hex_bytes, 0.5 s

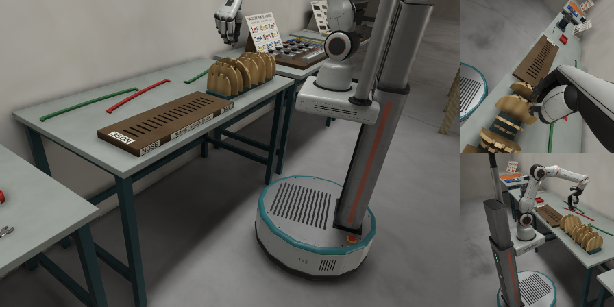R 33 314 1597, 12 98 15, -55 19 -81, 18, tips 21 47 177, 34 86 178, 9 86 178, -14 57 94, -30 56 85. Base. Camera 1381, 3 51 86, 100 -6 0

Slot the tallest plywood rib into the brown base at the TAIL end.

7E995BA269D67F381CDD4800800800800800800800800800800800800800800800800800800
